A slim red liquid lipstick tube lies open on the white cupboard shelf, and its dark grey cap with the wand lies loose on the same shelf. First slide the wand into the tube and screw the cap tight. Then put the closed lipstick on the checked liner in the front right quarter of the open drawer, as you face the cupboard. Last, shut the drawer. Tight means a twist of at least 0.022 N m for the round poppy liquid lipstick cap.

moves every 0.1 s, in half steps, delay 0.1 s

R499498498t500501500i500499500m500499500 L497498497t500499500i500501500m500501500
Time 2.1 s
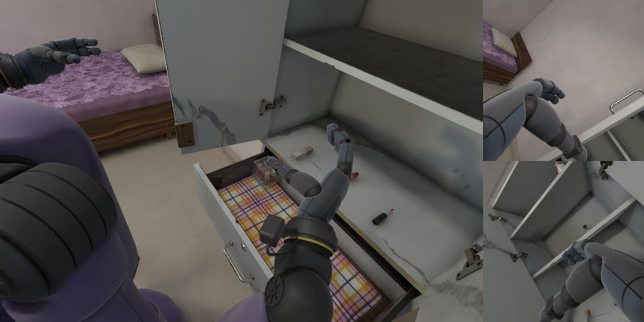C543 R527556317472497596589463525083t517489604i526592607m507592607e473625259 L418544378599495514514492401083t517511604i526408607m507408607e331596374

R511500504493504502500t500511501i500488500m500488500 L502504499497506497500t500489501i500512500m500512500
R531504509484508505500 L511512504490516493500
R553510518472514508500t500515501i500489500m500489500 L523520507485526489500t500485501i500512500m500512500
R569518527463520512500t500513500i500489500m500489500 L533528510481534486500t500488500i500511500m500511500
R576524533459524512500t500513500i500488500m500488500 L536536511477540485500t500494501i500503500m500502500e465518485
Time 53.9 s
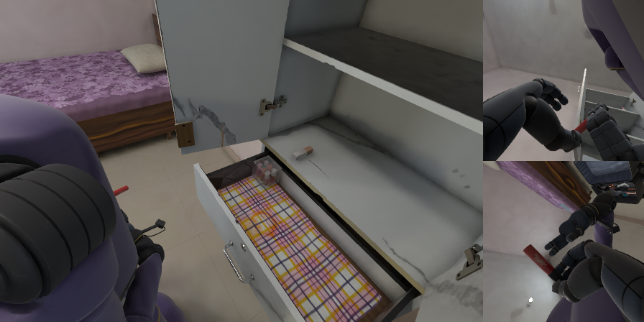C543 R413633347467412533414543529010t516525606i526550607m507550607e458627257 L400642360591460491532582452051t519494605i526427607m507427607e330629323

R546470432532496456500
R548470439534496456500
R550470444534496456500
R554470452536498457500
R557472459536498459500
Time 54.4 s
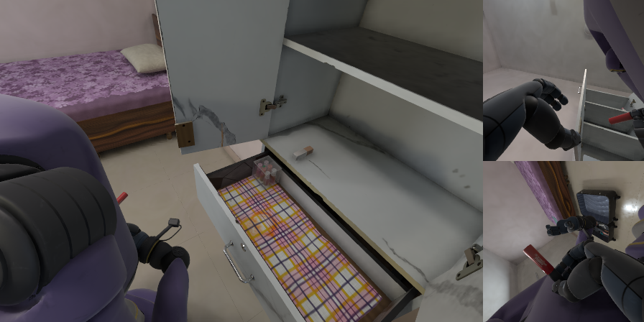C543 R424626328431428507437565542010t516525606i526550607m507550607e477617243 L399643360591460491531582452050t517493606i526427607m507427607e330629323

R559472464536496459500
R562472469536494459500
R564474474536494459500
R567476479536494459500
R570476482536492459500
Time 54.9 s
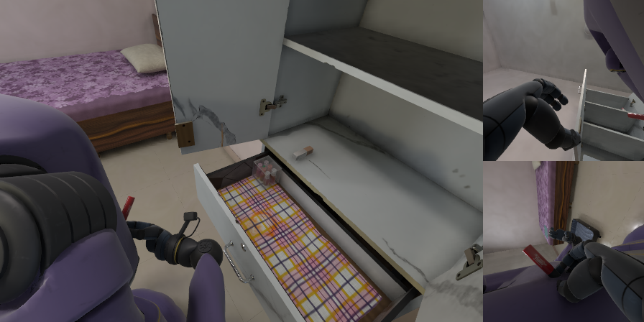C543 R443619318407468484466568565010t516525606i526550607m507550607e495600235 L399643360591460491531582452050t517493606i526427607m507427607e330629323

R575478487536490459500
R576480490536488459500t503523491
R580482493536486459500
R583484496533484460500
R589486498533484460500
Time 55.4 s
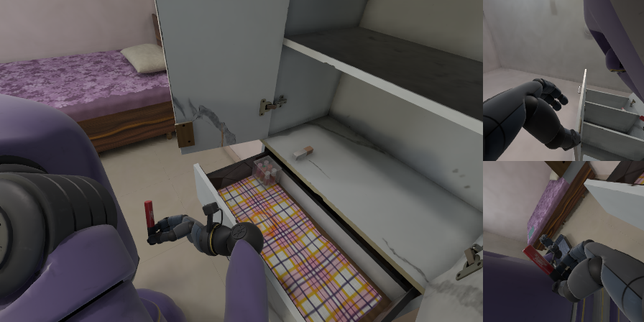C543 R462616314405511471482554582010t516525606i526550607m507550607e502592233 L399643360591460491531582452050t517493606i526427607m507427607e330629323

R592488501532482457500
R592490501531480459500
R596492502531480459500
R597494503531478459500
R598496501529476459500
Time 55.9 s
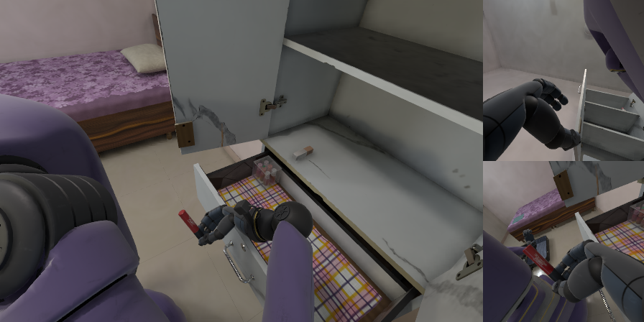C543 R489614314424555467484534593010t516525606i526550607m507550607e507588236 L399643360591460491531582452050t517493606i526427607m507427607e330629323

R600498501529476459500
R599500499531474459500
R597502496531474459500
R598506494529474459500
R596508494529474461500
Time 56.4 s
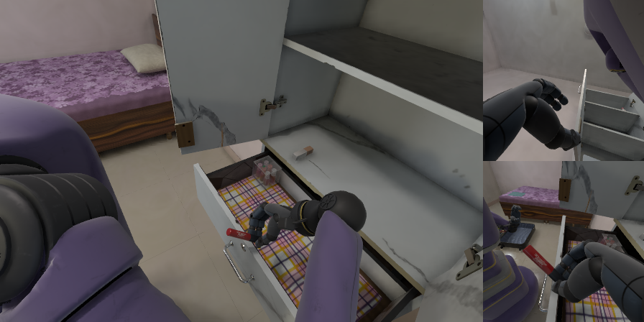C543 R518615314459588475472514595010t516525606i526550607m507550607e511587240 L399643360591460491531582452050t517493606i526427607m507427607e330629323

R595510491531474461500
R592512486531474459500e498504501
R581526483531476461500e492508498
R566550482524478468500
R542572486518484476500
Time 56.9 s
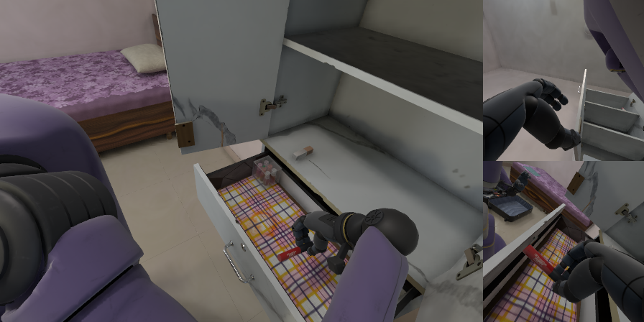C543 R545621312498600498453501588010t516525606i526550607m507550607e511588242 L399643360591460491531582452050t517493606i526427607m507427607e330629324

R515590492510492488500
R498590493504498495500
R493574496
R492556498
R493542496
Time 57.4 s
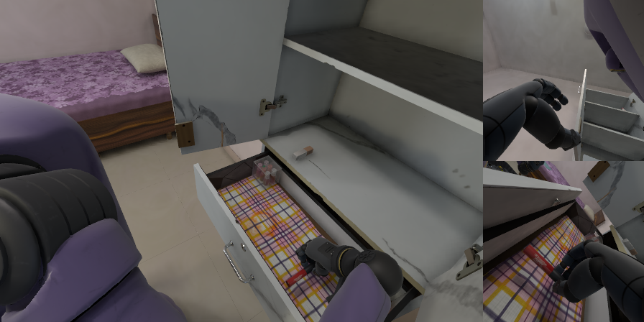C543 R550645310509599507447499585010t516525606i526550607m507550607e506597244 L399643360591460491531582452050t517493606i526427607m507427607e330629324

R495526496
R496510499
hold
hold
R499502498
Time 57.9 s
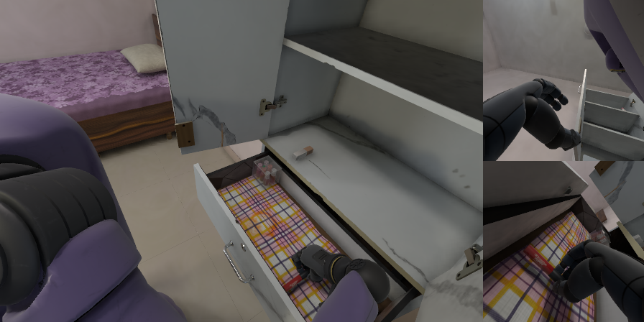C543 R550651310509599507447499585010t516525606i526550607m507550607e505599244 L399643360591460491531582452050t517493606i526427607m507427607e330629324

R499510498499500498500
R499518498499502498500
R499520498501502498500
R499516498
R498512499
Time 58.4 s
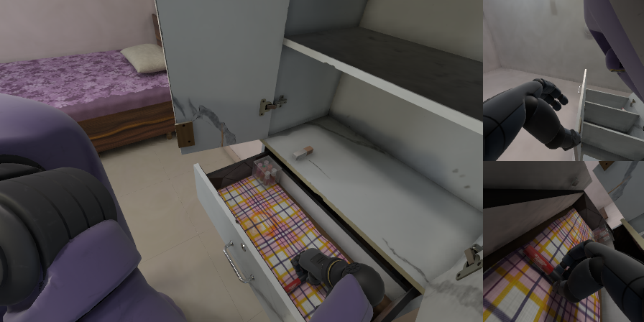C543 R550655310510599506448500585010t516525606i526550607m507550607e504600245 L399643360591460491531582452050t517493606i526427607m507427607e330629324

R498508499t503523492i500485493m500491497
R499512498
hold
hold
R499504496i500487494
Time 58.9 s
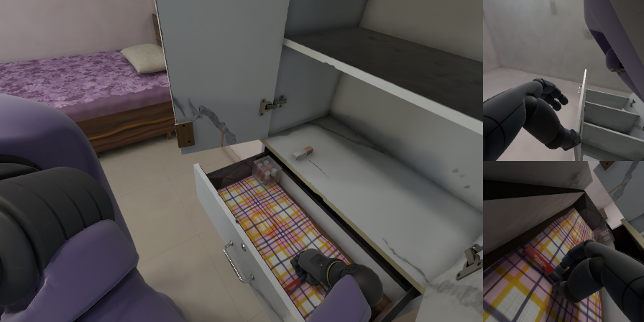C543 R550656310510599507448499585009t516524606i526549606m507549606e504601246 L399643360591460491531582452050t517493606i526427607m507427607e330629324

R499498496t502518495i500493497m500498499
Rt501505498i500504499m500506500
R499498498t501496500i500512500m500512500
R497496497t501494500i500512500
R496492499t501492500i500511500m500510500
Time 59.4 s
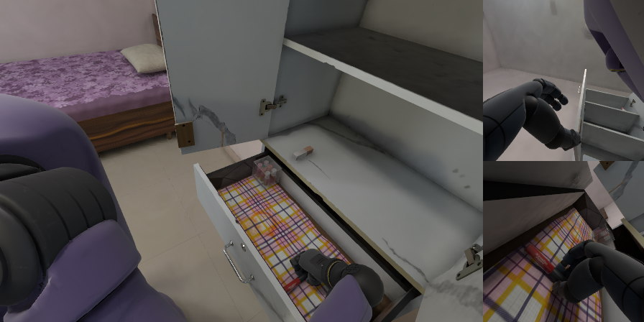C543 R550656310510599507448500585017t516524605i526556606m507556606e504600245 L399643360591460491531582452050t517493606i526427607m507427607e330629324

R498484499t500496500i500508500m500505500
R498476499i500504500m500501500
R498466499i500499500
R498462499
R496474499
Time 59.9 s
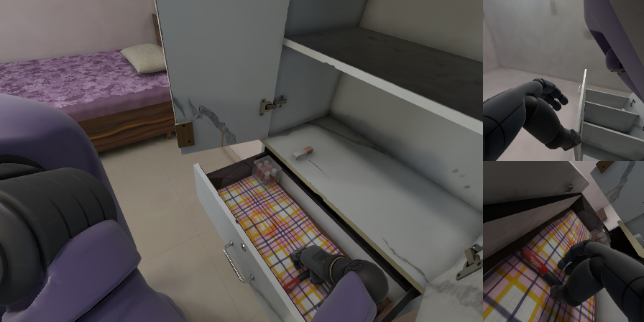C543 R550650310510599506448500585029t517518606i526563606m507563606e504599244 L399643360591460491531582452050t517493606i526427607m507427607e330629324

hold
hold
hold
R498474499t500505500i500496500m500496500
R497446497501500498500
R489426488502492492500i500496500m500496500
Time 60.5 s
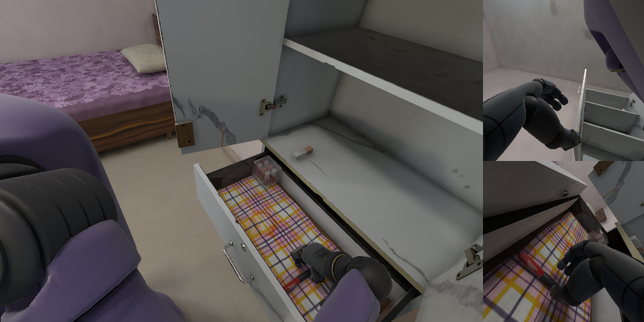C543 R550647310510599507448500585027t517519606i526562606m507562606e505598243 L399643360591460491531582452050t517493606i526427607m507427607e330629324

R478418477507482485500t500504500i500496500m500496500
R462418461511472476500t500504500i500496500m500496500
R450424451515464471500i500496500m500496500
R439432448515462471500t500504500i500496500m500496500
R430442447516462474500t500504500i500496500m500496500
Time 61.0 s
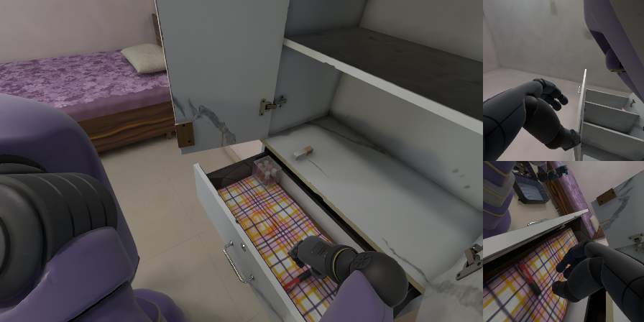C543 R543626302525595518432504574014t517525606i526555606m507555606e498594232 L399643360591460491531582452050t517493606i526427607m507427607e330629324

R422460449516462474500t500504500i500496500m500496500
R415482449517462472500t500504500i500496500m500496500
R417514456518464468500t500504500i500496500m500496500
R425544465517466463500t500504500i500496500m500496500
R444570477514470460500t500504500i500496500m500496500
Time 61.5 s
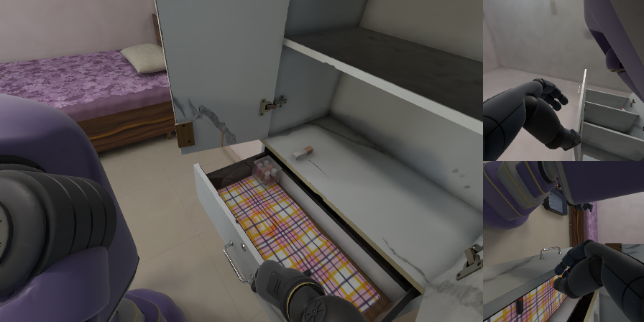C543 R522619289540580544414517548003t517531606i526549606m507549606e472598220 L399643360591460491531582452050t517493606i526427607m507427607e330629324

R464586487510474459500t500502500i500499500m500500501
R483580495507480462500t500508497i500495498m500498499
R494564498505486470500t502519492i500488494m500494497
R509534505503492484500t503528485i500481489m500489495
R519508512m500491496
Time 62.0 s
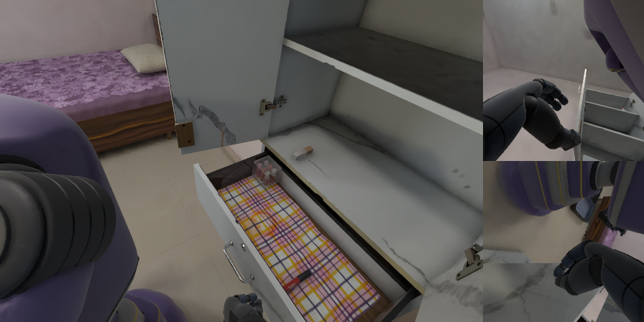C543 R514639287554559560416544532000t517537604i526545606m507545606e446605223 L399643360591460491531582452050t517493606i526427607m507427607e330629324

R523498513t502517491i500488493m500495497
R521498513t501509496i500494497m500498499
R521498513t500501499i500499499m500501500
R525496514t499497500i500501500m500502501
R533496521i500501500m500502501
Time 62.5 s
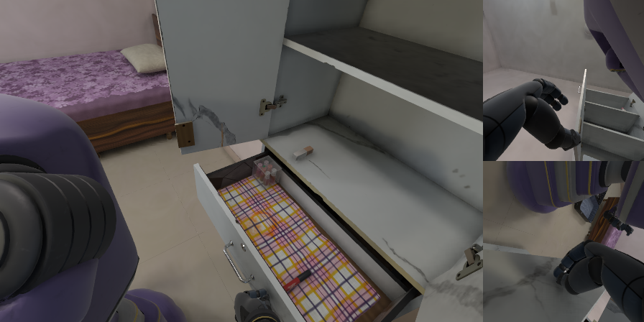C543 R520640290554558561416545531000t517539604i526545606m507545606e453607224 L399643360591460491531582452050t517493606i526427607m507427607e330629324

R548496529t499500500i500498499m500499500
R560498537t500501500i500497499e574502512
R569498542e584494511
R572498545
R572498545
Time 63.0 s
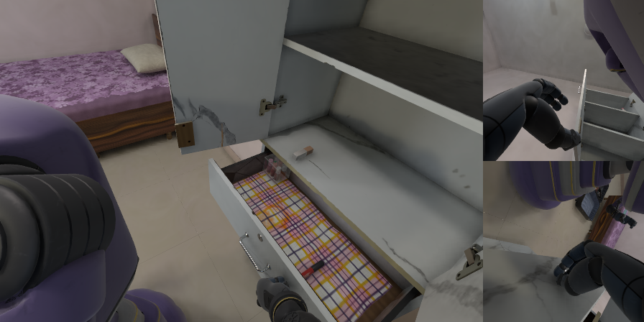C543 R533640298554558561416545531000t517539603i526546606m507546606e469608227 L399643360591460491531582452050t517493606i526427607m507427607e330629323

R572498545t501502500i500496498
R573496543
R575496544
R575498544
R573498543499502498500
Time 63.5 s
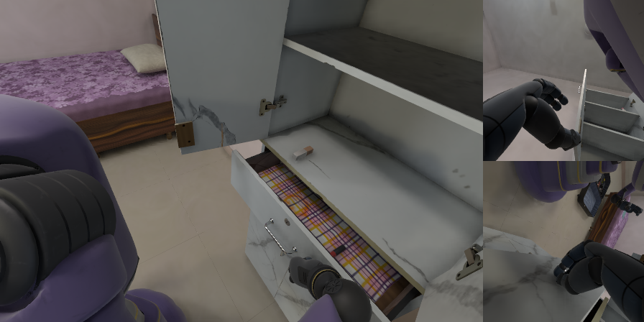C543 R552640310553558562416545531000t517540604i526546606m507546606e489608238 L399643360591460491531582452050t517493606i526427607m507427607e330629323

R571496541
R560496535
R550496528
R538496520
R529496515
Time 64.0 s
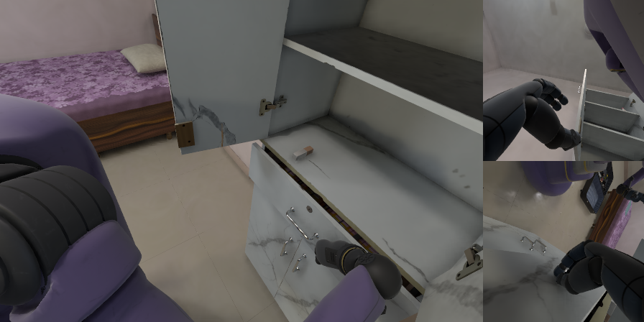C543 R568640320554558561416545531000t517540604i526546606m507546606e504604250 L399643360591460491531582452050t517493606i526427607m507427607e330629323

R522496511
R518496510
R515496507
R511496505
hold
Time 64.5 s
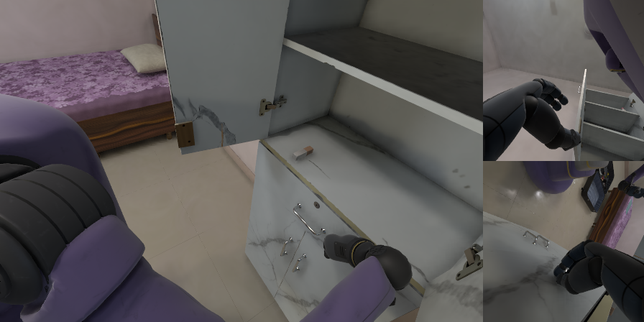C543 R574640323554558561416545531000t517540604i526546606m507546606e508602255 L399643360591460491531582452050t517493606i526427607m507427607e330629323

hold
hold
R506496502
R508496502
R508496502
hold
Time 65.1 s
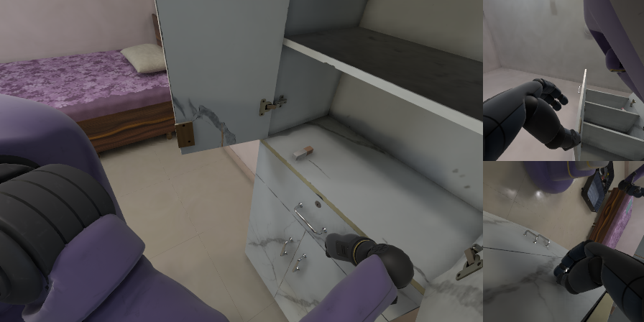C543 R575640324554558561416545531000t517540604i526546606m507546606e509602256 L399643360591460491531582452050t517493606i526427607m507427607e330629323

hold
R484496491t500497501i500499499m500501500
R461496478t500483503i500512502m500511502
R436490462t500472503i500525502m500523502
R424476454t500466501i500528501m500526501
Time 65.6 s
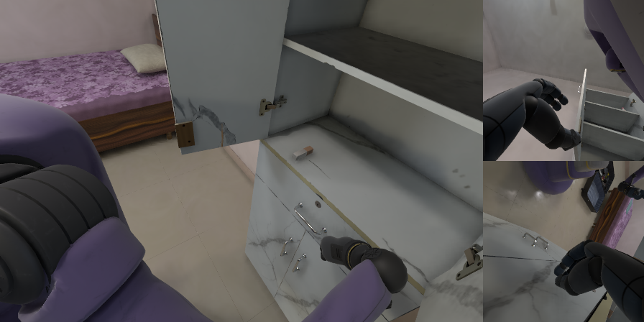C543 R570640321554558561416545531004t517532606i526552607m507552607e506603252 L399643360591460491531582452050t517493606i526427607m507427607e330629324

R427460457t500475499i500522498
R440450465i500512498m500512498
R454452471
R465460479
R481476488
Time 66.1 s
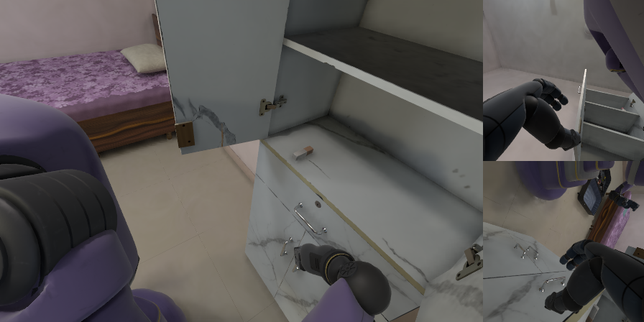C543 R553629310554558561417546531059t517503605i526578606m507578606e492604236 L399643360591460491531582452050t517493606i526427607m507427607e330629323

R493490496
hold
hold
hold
hold
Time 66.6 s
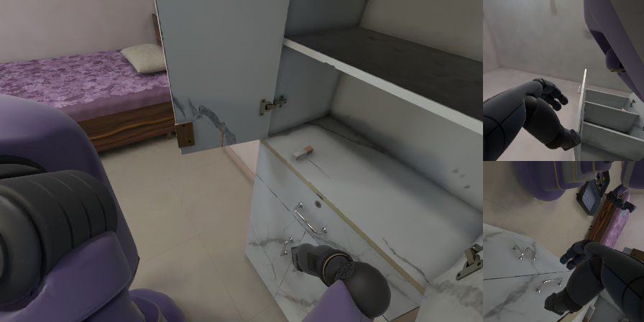C543 R552628310554558561417546531060t517502605i526578606m507578606e492604236 L399643360591460491531582452050t517493606i526427607m507427607e330629324

hold
hold
hold
hold
hold
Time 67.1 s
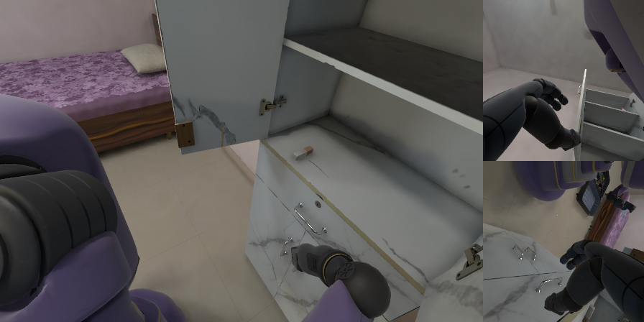C543 R552628310554558561417546531060t517502605i526578606m507578606e492604236 L399643360591460491531582452050t517493606i526427607m507427607e330629323

done
